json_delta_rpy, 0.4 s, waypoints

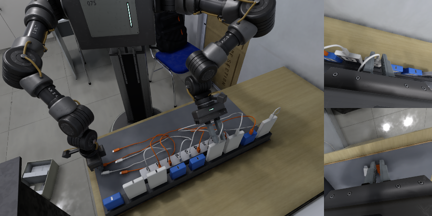R 584 -93 772, 0 0 -100, -93 -37 0, 11. L 594 377 933, 71 29 -64, 37 -93 0, 19. Base. Camera 975 181 1529, -68 0 -74, 5 100 -5

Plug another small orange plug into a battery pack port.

{"right": {"position": {"x": -0.1, "y": 0.0, "z": -0.2}, "grip": 0.00}, "left": {"position": {"x": -33.3, "y": -32.3, "z": 25.4}, "rotation": {"roll": -4.0, "pitch": 0.6, "yaw": 0.1}}, "base": {"forward": -0.1, "left": 0.0, "turn_left": 0.0}}
